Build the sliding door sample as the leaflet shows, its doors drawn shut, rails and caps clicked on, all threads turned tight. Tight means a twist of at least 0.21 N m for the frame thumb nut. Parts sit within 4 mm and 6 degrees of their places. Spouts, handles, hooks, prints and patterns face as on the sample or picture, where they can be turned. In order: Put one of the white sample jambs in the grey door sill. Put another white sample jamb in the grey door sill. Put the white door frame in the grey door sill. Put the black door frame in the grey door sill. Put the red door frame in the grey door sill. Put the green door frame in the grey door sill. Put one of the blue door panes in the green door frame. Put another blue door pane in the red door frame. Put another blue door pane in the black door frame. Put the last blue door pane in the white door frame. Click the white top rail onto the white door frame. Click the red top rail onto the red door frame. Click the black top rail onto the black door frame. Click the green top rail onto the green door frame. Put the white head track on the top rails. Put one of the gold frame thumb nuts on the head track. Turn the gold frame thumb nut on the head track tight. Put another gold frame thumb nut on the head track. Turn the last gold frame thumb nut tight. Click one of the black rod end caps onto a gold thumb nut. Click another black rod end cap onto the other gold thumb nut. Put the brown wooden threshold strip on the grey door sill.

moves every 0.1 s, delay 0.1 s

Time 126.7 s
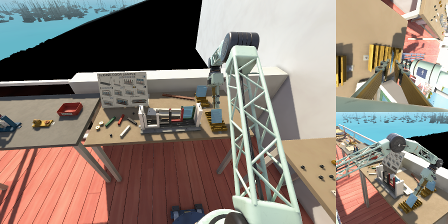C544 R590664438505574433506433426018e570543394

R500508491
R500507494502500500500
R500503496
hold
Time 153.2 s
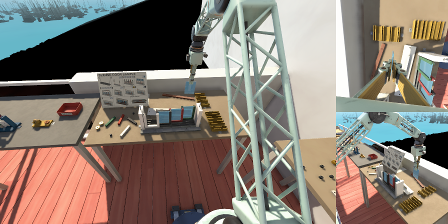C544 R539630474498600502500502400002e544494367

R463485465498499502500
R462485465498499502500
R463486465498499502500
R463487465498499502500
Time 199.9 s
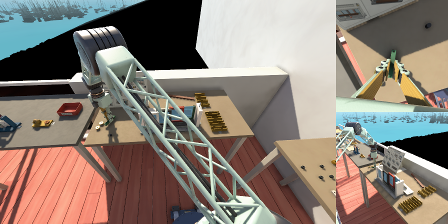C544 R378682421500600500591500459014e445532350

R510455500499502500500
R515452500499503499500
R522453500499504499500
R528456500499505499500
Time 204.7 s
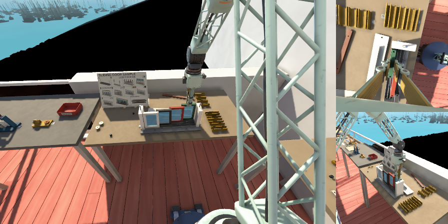C544 R532645424500600500508500400014e539473346

R500509500
R500512500
R500515500
hold
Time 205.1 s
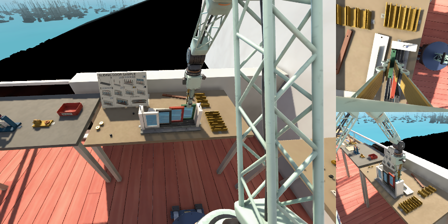C544 R532646425500600500508500400014e539474347

hold
R499510500
R499505499
R500501499
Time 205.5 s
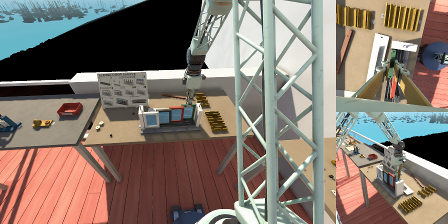C544 R532646425500600500508500400014e538474347

R500497500
R500496500
hold
R500498500
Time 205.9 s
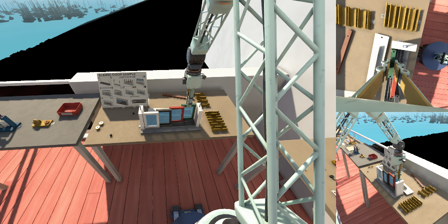C544 R532645424500600500508500400014e539473346

hold
hold
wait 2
R501501500
R502502500
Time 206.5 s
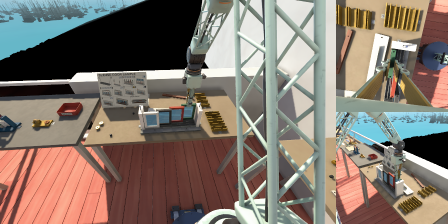C544 R532645424500600500508500400014e539473345

R502502500
R501501500500500500513
hold
hold
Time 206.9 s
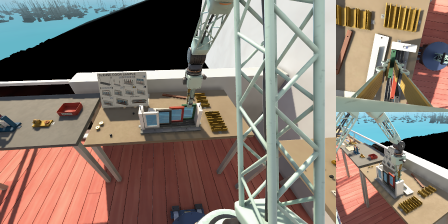C544 R533646424500600500508500400014e539474346

hold
hold
hold
hold
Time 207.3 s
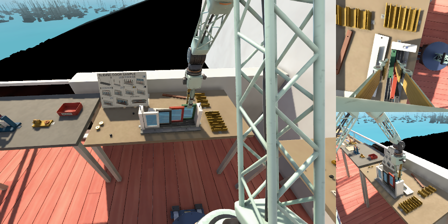C544 R533646424500600500508500400028e539473346

hold
hold
R500495500
R499488500500500500497
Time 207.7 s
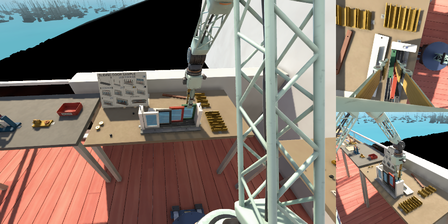C544 R533646424500600500508500400028e539473346

R497482502500501500497
R493481506
R484488514500501500500
R474497522500503500500
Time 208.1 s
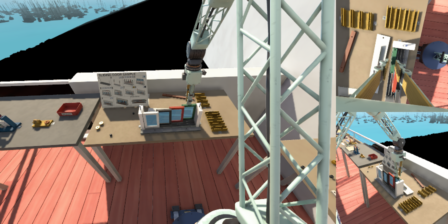C544 R530638427500600501507500400025e538471343

R467507528499504500500
R466514530500504500500
R467522529501503500500
R471529525501503501500
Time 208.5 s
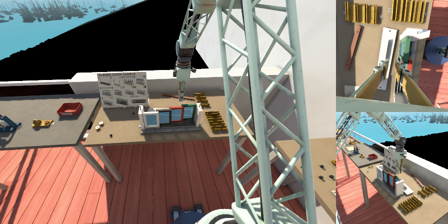C544 R516642438501600499502499400025e531478350

R477537520501503501500
R484543514
R490544509
R495541505
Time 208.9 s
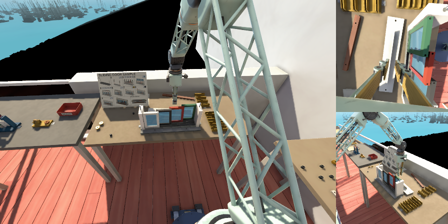C544 R507659446501600498498498400025e524491362

R498532502
R499523501502501501500
R500513500
R500507500
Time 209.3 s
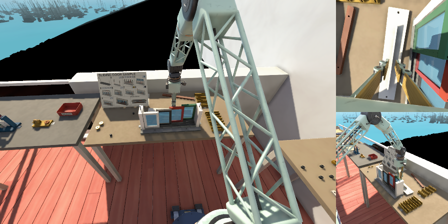C544 R506671447501600499497499400025e521500369

hold
hold
hold
hold
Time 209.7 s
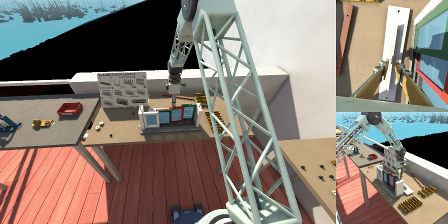C544 R506672447500600500497500400025e521501370

hold
R500506500
R500513500500499500500
R500518500
R500518500
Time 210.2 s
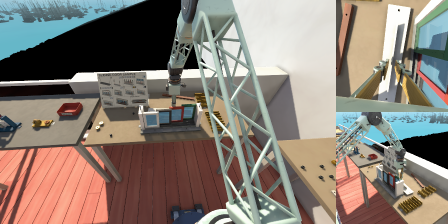C544 R506675447500600500498500400025e521502371

R500515500
R500512500
R500507500
hold
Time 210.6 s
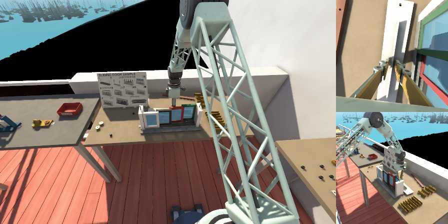C544 R506682447500600500498500400025e521507374

hold
R500499500500500500475
hold
hold
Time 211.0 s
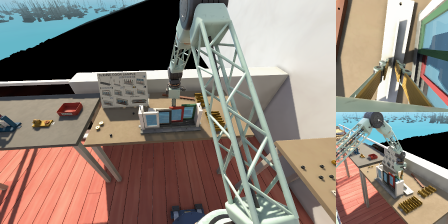C544 R506683447500600500498500400025e521507374

hold
hold
hold
hold
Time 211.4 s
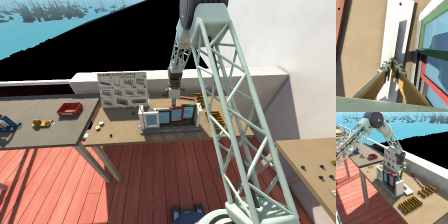C544 R506683447500600500498500400005e521507374

hold
R500494500
R500485500
R500471500
R500459500
R500450499500500500500
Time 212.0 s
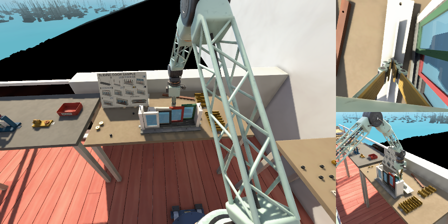C544 R506676447500600500498500400005e521503371

R499447498
R499447497
R499446496
R498446495499499500500
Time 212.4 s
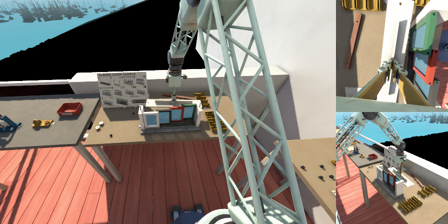C544 R506654447500600501498501400005e523490361

R497446493
R496448490499499500500
R495450485499498500500
R492461478500497500500
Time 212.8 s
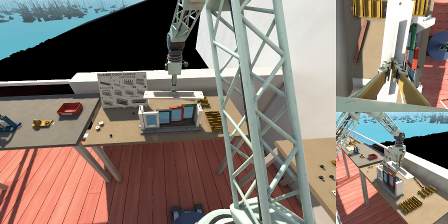C544 R505631443500600500500500400005e525478349

R489474472500497500500
R488490467499496500500
R488502467498496500500
R492513478498497500500
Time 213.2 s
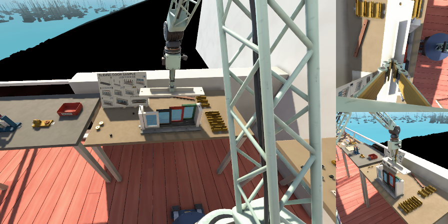C544 R500619431500600502505502400005e524467336

R496518489
R499516497
R500508499
R500501500
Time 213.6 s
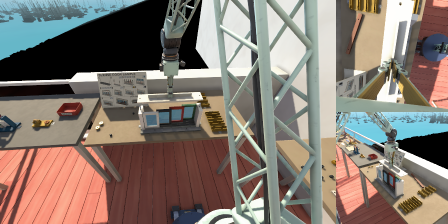C544 R498626425500600500508500400005e522468336

hold
hold
hold
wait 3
R501498494
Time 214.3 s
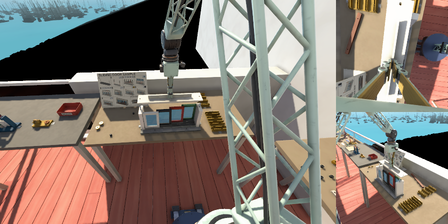C544 R498627425500600500508500400005e522468336

R501498487
R501498481
R501499478
R501501481
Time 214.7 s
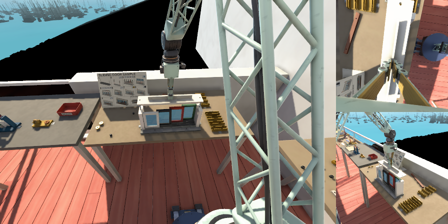C544 R498627420500600500508500400005e522466333

R501503487
R501506494
R501508498
R500508499
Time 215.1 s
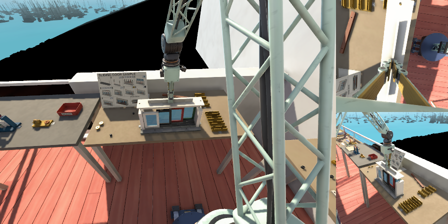C544 R499628414500600500508500400005e522464330

R500506500
R500503500
hold
hold
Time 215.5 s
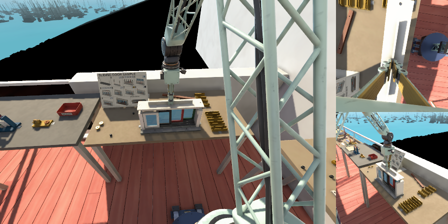C544 R499632414500600500508500400005e522465332

hold
R500503500
R500508500
R500510500
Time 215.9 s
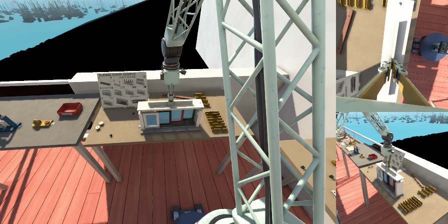C544 R499633414500600500508500400005e522466333

R500509500
R500507500
R500505500
hold
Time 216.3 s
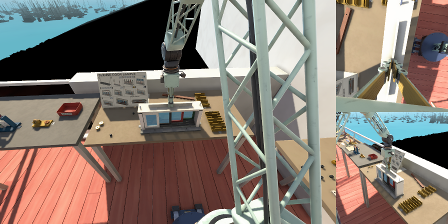C544 R499638414500600500508500400005e521468335

R499500500
R500500500
R500501501
R501500500
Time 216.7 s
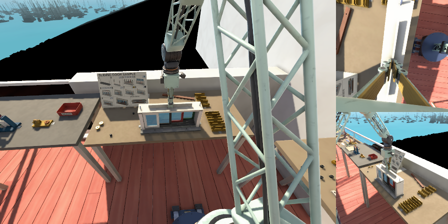C544 R499638414500600500508500400005e521468336

R501500499
R501500499
R500500499
R499501500
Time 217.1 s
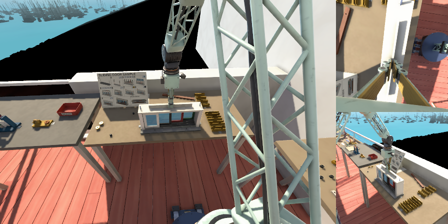C544 R499639414500600500508500400005e521468336

hold
R500500500
hold
hold
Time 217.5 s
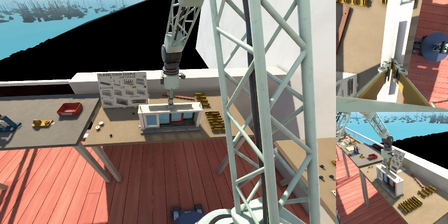C544 R499640414500600500508500400005e521469336

hold
R500500500500499500512
hold
R500500500500500500500
hold
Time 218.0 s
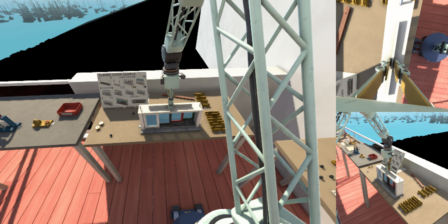C544 R499640414500600500508500400018e521469336

hold
hold
R500493500
R500485500500500500525
R498473500500499500500
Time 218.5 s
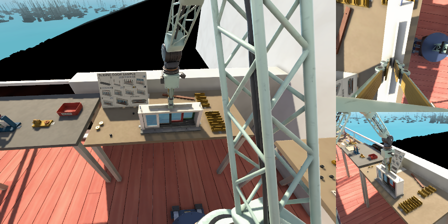C544 R499638414500600500508500400018e521468336

R494465500500498500500
R481465498500493500500
R468470498500488500500
R458481497499484499500
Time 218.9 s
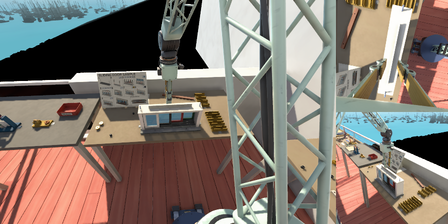C544 R493623413500600501516501401043e521463328

R453491497499482500500
R450499498500481500500
R452503497500481500500
R452507496499481501500
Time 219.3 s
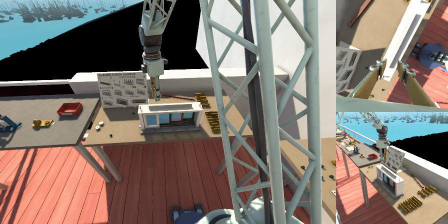C544 R473619412502600500542500409043e512463325

R452509497499482502500
R451510496500482502500
R451511496500481502500
R452513497500481502500
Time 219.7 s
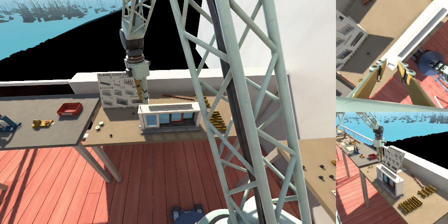C544 R452623410501600500566499425043e500468327

R452514498500482501500
R452515497501482501500
R452516496501481502500
R452516496500481502500
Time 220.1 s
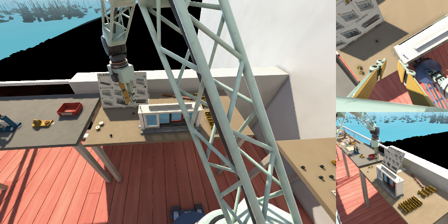C544 R430629409502600500585498447043e486476330

R452517498500482502500
R452519498500482502500
R452518497501482502500
R452519497501482502500
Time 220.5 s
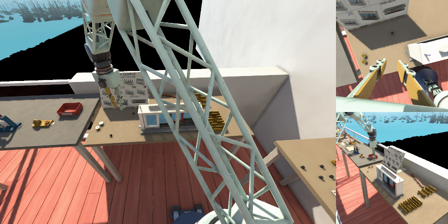C544 R409637407502600499596498473043e473486332

R452521497500481502500
R452524497500481502500
R453525497501482502500
R454527497501482502500
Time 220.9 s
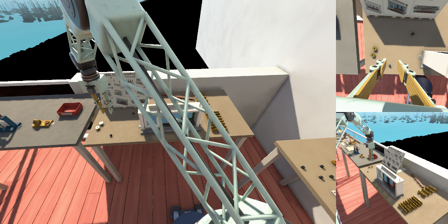C544 R388646406502600499600498501043e458498334

R455529498501483502500
R456534498501484502500
R460537498501485502500
R468540499501488502500
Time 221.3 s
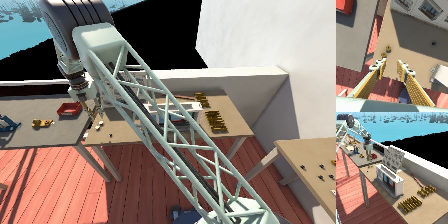C544 R368659404502600499596498527043e444514336

R476541499501491503500
R486536499501494503500
R494528500
R499517501
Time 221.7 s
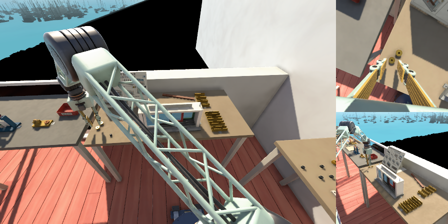C544 R359676403502600499592499539043e435530338

R500509501
hold
hold
hold
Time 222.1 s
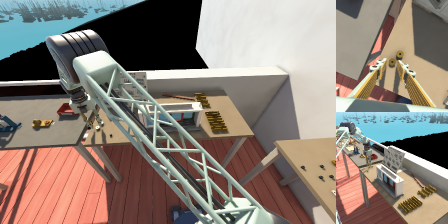C544 R359680403500600500592500539043e434532339

hold
hold
R501504501500498500500
R501508501500496500500
R500512501500497500500
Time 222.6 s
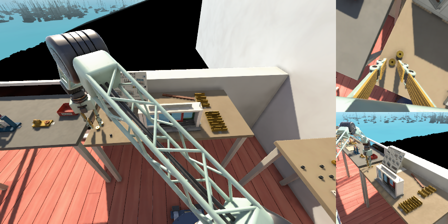C544 R359680404500600500592500540043e434532339

R500513500500498500500
R500511500
R500507500
R500503501
